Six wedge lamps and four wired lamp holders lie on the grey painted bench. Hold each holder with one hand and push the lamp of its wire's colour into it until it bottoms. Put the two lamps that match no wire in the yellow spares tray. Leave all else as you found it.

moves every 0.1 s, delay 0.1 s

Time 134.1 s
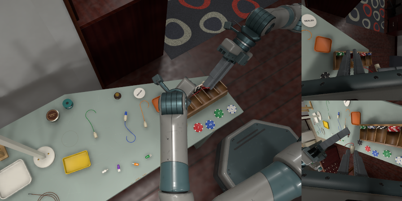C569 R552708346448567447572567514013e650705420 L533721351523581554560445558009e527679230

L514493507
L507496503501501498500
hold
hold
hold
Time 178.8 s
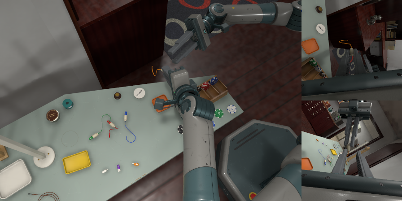C569 R520695368435493424457421544030e649702421 L515695357474560576475420555013e537644221

L515489514508491486500
R501498499 L509493508
L505496503502498497500
hold
L502499500
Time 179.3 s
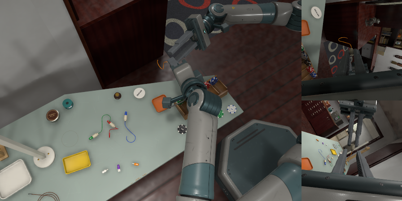C569 R520695368435493425457421544030e649702421 L519692362475557578458421544013e532653224

hold
hold
R500498497500501501496
R497498494501501501500
R495497490
R493497489
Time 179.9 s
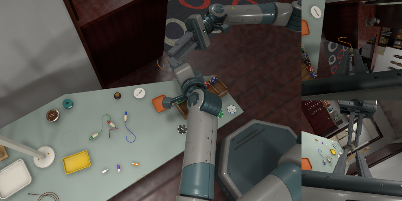C569 R519695367434493425458421544026e649703421 L519692362475557578458421544013e532654224

R493497490500501500500
R495498492
R498498495
hold
hold
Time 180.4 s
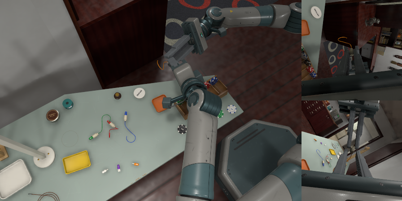C569 R516694363434493426459420544026e646702418 L519692362475557578458421544013e532654224

R501499499500500501474
hold
hold
hold
hold
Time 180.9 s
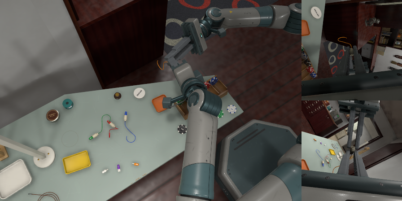C569 R516694363434493425459420544013e646702418 L519692362475557578458421544013e532654224

hold
R502499499502501500500 L502498500500500500510
R502501499505503500500 L502498499500500500509
R503503498508506501500 L503496496
R503506498512509501500 L504494492
R504507498515511502500 L503491484499501501500
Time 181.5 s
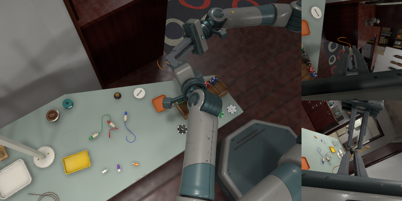C569 R516695363431497428461418541013e647701420 L519691361475557578458421544023e532653224

R505509497517512502500 L500490475498502504500
R505508498517512502500 L493496466496504509500e535454476
R504507497515512502500 L485503460493507513508
R504506499512510501500 L478510456491509516500
R503504499508507501500 L473513455490510518500
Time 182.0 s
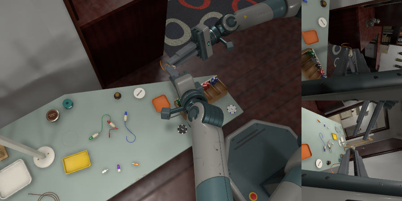C569 R517699362419509442470409527013e652692427 L517690349474559576469420551030e544638215

L471515454489510519500e532466489
L471516453488510520500e527472493
R502499500501500500500 L471518452487509520500e523478494
L472521451486507520500e518485494
L472524449485505520500
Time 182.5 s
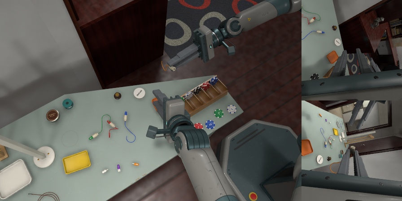C569 R517700362417512446472407524013e653685429 L504698329468563570499425567030e558624210

L473527449484503520500
L475529449483501518500
L477531450482499517500
L480535451481497516500
L484537454480496514500
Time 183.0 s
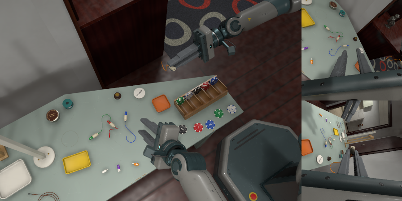C569 R517700362417512446472407523013e653685429 L493710308452568556519446582030e563626204

L488540457479494513500e490528493
L492541459478493512500
R501499500 L498543464477492511500
L502544468477492510500
L504543473479493508500
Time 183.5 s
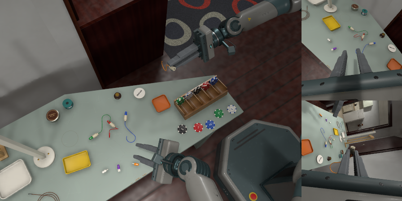C569 R517700362417512446472407523013e653685429 L489728290437572529519478596030e560638200

L503540478482494507500
L501532485487495505500
L500522492
L500512496
hold
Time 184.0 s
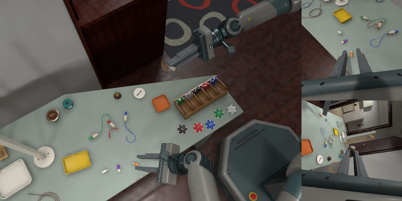C569 R517700362417512446472407523013e653685429 L489743283430571510513499599030e549648206

L501501499499500500500
hold
L501499500
hold
L500501500500500500494
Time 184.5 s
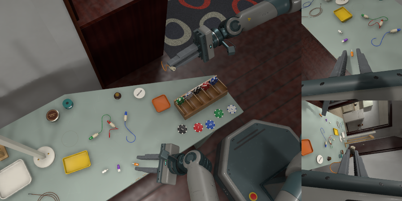C569 R517700362417512446472407523013e653685429 L489744282430571509513500599030e548648206

L498505500
L496510500
L494514500
L495514500
L496511501
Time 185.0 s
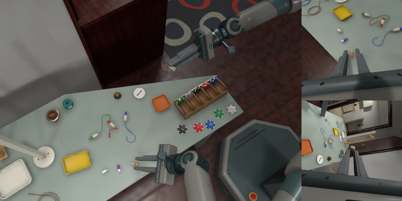C569 R517700362417512446472407523013e653685429 L487748283430571509513500599024e546650208

L498507501
hold
hold
hold
L501499499500500500476
hold
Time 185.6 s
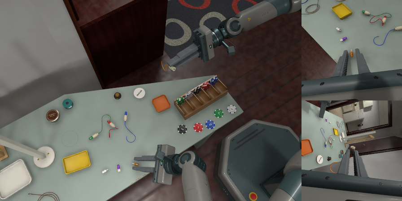C569 R517700362417512446472407523013e653685429 L486750283430571509513500599024e545652209

hold
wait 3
L503495500
L505489502501500500500
L508479508503502498500
L511469516505503495500
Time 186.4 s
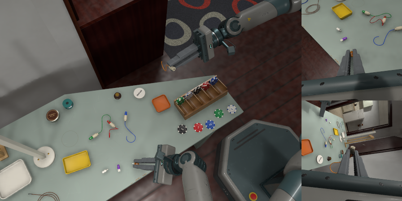C569 R517700362417512446472407523013e653685429 L487749283430571509513500599009e545652208

L514459528508506491500
L515453538511507488500e514476495
L518450546513509486500
L520450549514510485500
L523450551514510485500
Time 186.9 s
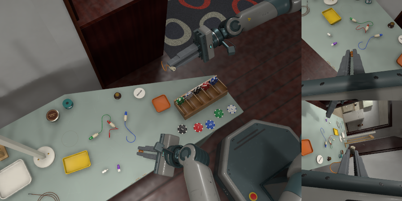C569 R517700362417512446472407523013e653685429 L492734295441577523519486597009e551643206

L526450552515510485500
L529452552515510484500
L532453552515510484500
L536456552515509484500
L540458553515509485500
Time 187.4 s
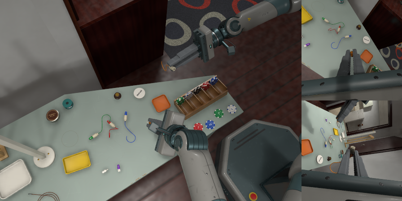C569 R517700362417512446472407523013e653685429 L502714316464581546527462589009e552638207

L543462552515510485500
L546464551514510485500
L547468549514510484500
L545472547513509485500
L533480541511507488500
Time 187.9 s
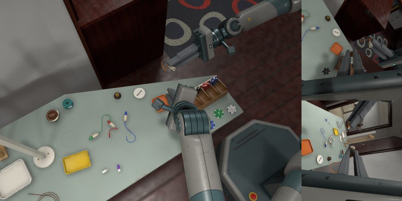C569 R517700362417512446472407523013e653685429 L519698338488575565527439575009e544646211

L519489535508505492500
L506497525
L499500516
L498501507
L499500502500500500500
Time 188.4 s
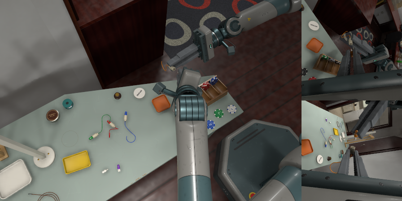C569 R517700362417512446472407523013e653685429 L527694352502568573524429566009e535655219

hold
hold
hold
L500501502497502502500
L499502504494503505500
L498503506491504507500
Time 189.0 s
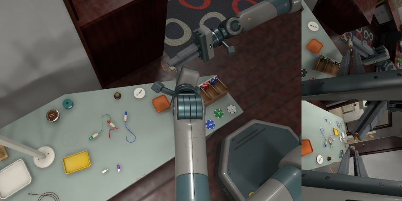C569 R517700362417512446472407523013e653685429 L526694353502569573524429566009e534656220

L497504506491504507500
L497503506493503505500
L497502505
L497501504
L498501504499501502500
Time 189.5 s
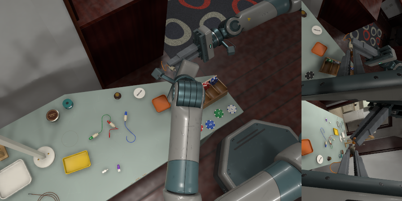C569 R517700362417512446472407523013e653685429 L524696356500576565533439572009e526667230

L498501503497502505500
L498500503493504508500
L498500503490506510500
L499500504489507511500
L499500504490506511500
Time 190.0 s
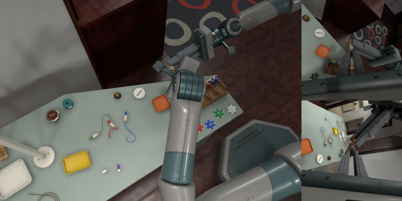C569 R517700362416512447472407524013e653684429 L523697356497581559540447575009e522675239

L499500504491505510500
L498501504496503505500
L497502505502500500500
L496502505
hold
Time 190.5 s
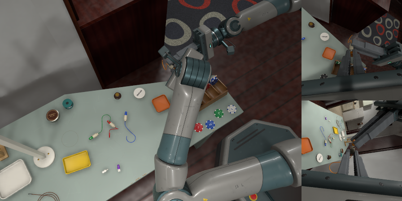C569 R517700363416512448472407524013e653684429 L522697358493586551550459576009e518682251

hold
hold
L498501504
L497502504
L496502506500497500500
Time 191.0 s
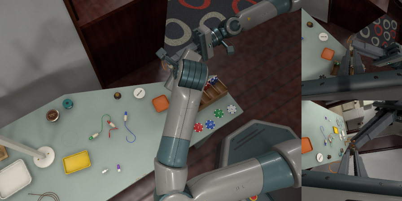C569 R517700364416512448472407524013e653684429 L522697358494585552549457576009e518682250

L495503507498496500500
L496502507500500499500
L496502505503505500500
L497501503506503503500
L498501502506498506500
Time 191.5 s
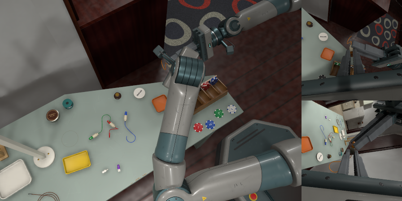C569 R516701364415512448472407524013e653684429 L521698360496586552549457576009e517683252

L498501503503496505500
L499501503500497501500
L501500500498498499500
L504498496498498499500
L505497495
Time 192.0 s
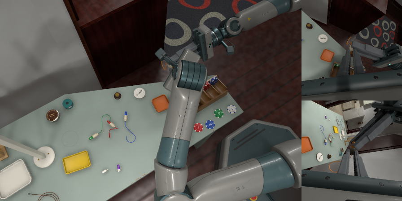C569 R516701364415512448472407524013e653684429 L521698359493584554549456575009e518682249

L506497495
L505498497500499499500
hold
hold
L502499500500500500500
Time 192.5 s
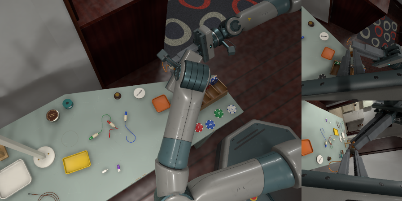C569 R517700362417512446472407523013e653685429 L522697357493585553547457577009e518681249

hold
hold
R501499499500500500510
R501499499500500500509
hold
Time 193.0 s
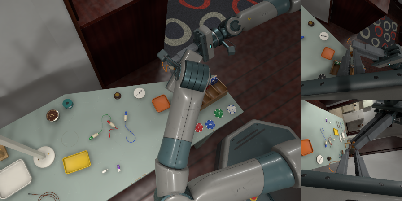C569 R517700362417512446472407523023e653685429 L522697357493585553547457577009e518681249

hold
R504498503
R509498508
R514498513 L499500496500501501500
R516498515 L494503491500502504500
R514498512 L484508481500504509500
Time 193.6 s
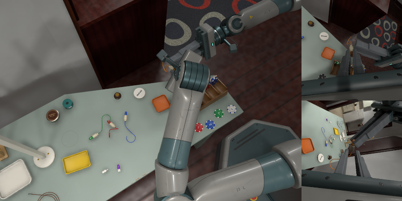C569 R520700365417512446472407523022e655685431 L522697357493585553548457576009e518681249

R509498507 L472514469500506514500
L463521459499509518500e535438429
L458526454499510520500e543427432
L457531455499511522500
L458537457500511522500
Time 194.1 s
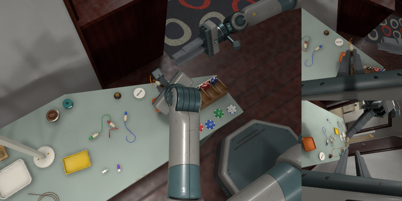C569 R522700367417512446471407523022e658685433 L508706343480582553564470571009e529663226

L462544462500511523500
L467550467499510523500
L477555473499510520500
L488558478499508516500
R502499500 L499558480499506511500
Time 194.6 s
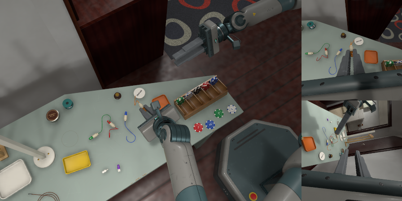C569 R522700367417512446471407523022e658685433 L494726329464574557580493560009e541648214

L509555480
L513547481
L513537484500501501500
L510526488
R501499499 L507516492
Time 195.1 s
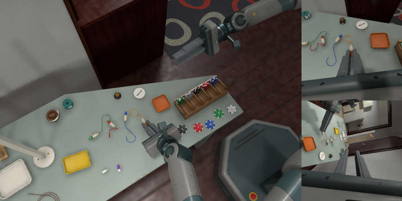C569 R523700367417512446471407523022e659685434 L496747321461571558583500556009e542655211

L504509495500500500512
hold
hold
hold
hold
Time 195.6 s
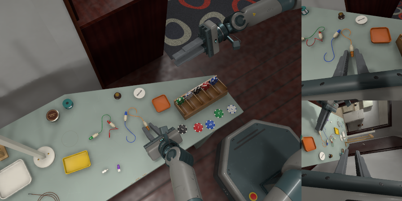C569 R522700367417512446471407523022e658685433 L497751319461571558583500556021e542657211

hold
hold
hold
hold
hold
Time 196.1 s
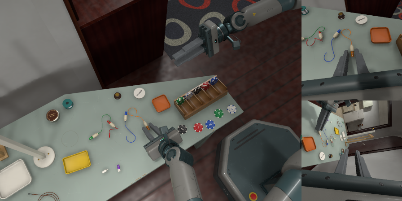C569 R522700367417512446471407523022e658685433 L497751319461571558583500556021e542657211

hold
hold
hold
hold
hold
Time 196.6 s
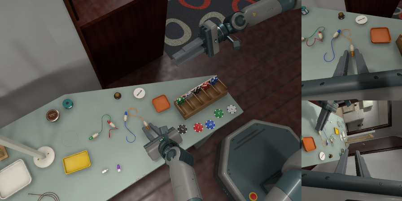C569 R522700367417512446471407523022e658685433 L497751319461571558583500556021e542657211

L502495499
L502491497500499500500
L497485495500495500500
L488482493500490500500
L473482493500483501500
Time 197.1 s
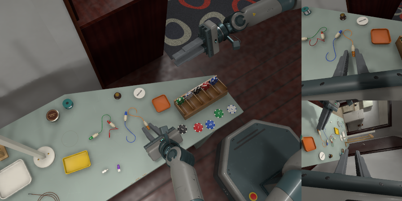C569 R522700367417512446471407523022e658685433 L497748318459572557581500559021e543655210

L460486493500476501509
L451488494500471501500
L446489493500468500500
L445490491500467500500
L445490488500466501500
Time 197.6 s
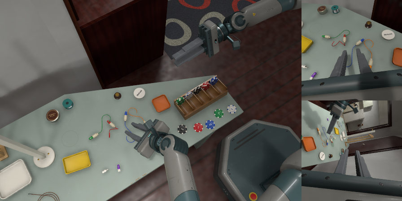C569 R522700367417512446471407523022e658685433 L478742315441572538554500584030e539660213

L447490484500466501500
L449490479500466501500
L455491472500466501500
L462492465499466501500
L474495456499466501500
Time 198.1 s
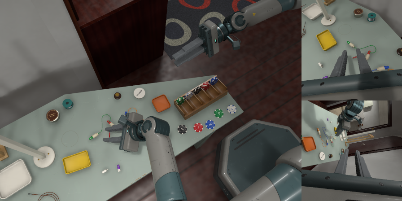C569 R522700367417512446471407523022e658685433 L457739307430571506508500600030e530668224

L486497451500466501500
L502500447500466501500
L513502447500467501500
L518506451499471501500
L517509458499475501500
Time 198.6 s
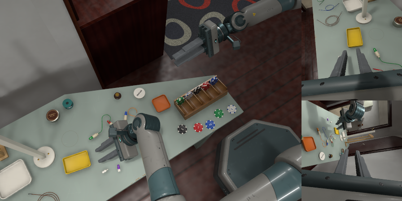C569 R522700367417512446471407523022e658685433 L454739286435571473461499592030e528671227

L512510471499483500500
L506509483499490500500
L503506492
hold
hold
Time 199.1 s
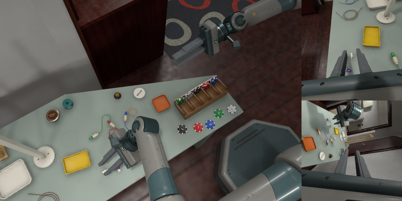C569 R522700367417512446471407523022e658685433 L457743277441570460444500583030e528671228

hold
hold
hold
hold
hold
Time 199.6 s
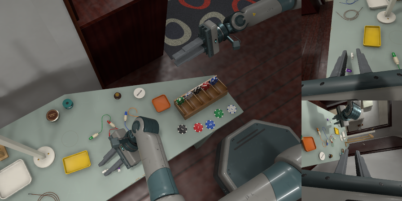C569 R522700367417512446471407523022e658685433 L457744276442570460443500582030e528671228

hold
hold
hold
L499503498500500500494
L498508497
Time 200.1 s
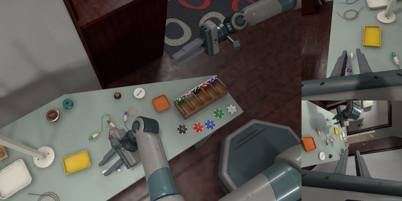C569 R522700367417512446471407523022e658685433 L457744276442570460443500583030e528671228

L496513496501499500500
L496515496
L496513496
L497510497500500500500
L499505498
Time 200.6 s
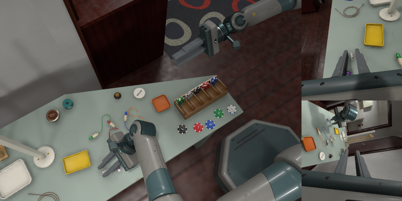C569 R522700367417512446471407523022e658685433 L455749275442571460443500582024e527672229

hold
hold
L501499500500500500476
hold
hold
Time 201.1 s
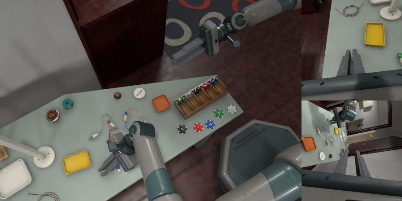C569 R522700367417512446471407523022e658685433 L455751275442571460443500582009e527673229

hold
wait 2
L502494500
L501489502
L493479504
L481473507500501500500
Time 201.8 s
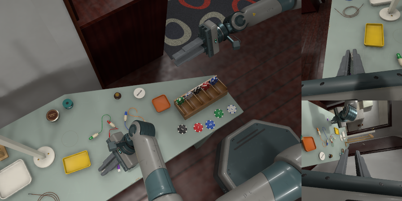C569 R522700367417512446471407523022e658685433 L455749275442571460443500582009e527673229

L463472509
L448476511500502501500
L439488512500503501500
L438498512
L449506509500503502500
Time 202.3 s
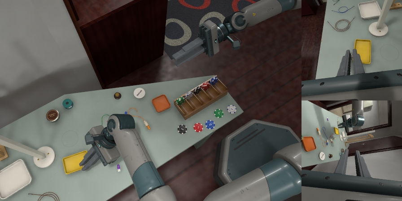C569 R522700367417512446471407523022e658685433 L436740279442572461444501583009e524676235

L463507507e490512526
L480505504
L491501501
L498499500
hold
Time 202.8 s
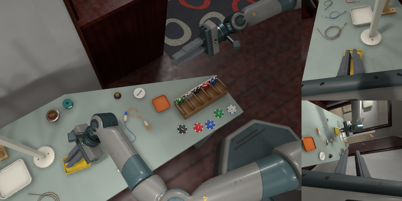C569 R522700367417512446471407523022e659685434 L424743281440571462446500584009e520680244

hold
L501502500
L501506500
L501511500
L501513500
L501511500
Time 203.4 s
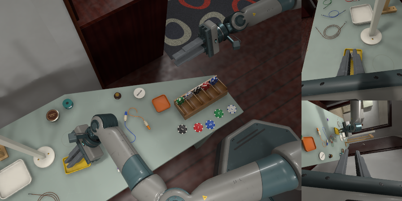C569 R522700367417512446471407523022e659685433 L423746281440571462446500584009e520681244

L501508500500500500510
L502504500500500500508
hold
hold
hold
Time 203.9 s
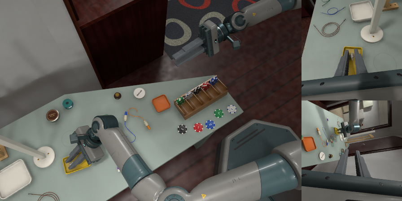C569 R522700367417512446471407523022e659685433 L423749281440571462446500584017e520682245

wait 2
L502494500
L502489501500501500500
L500479501500504500500
L497470501500508500500
L490463501500515500500
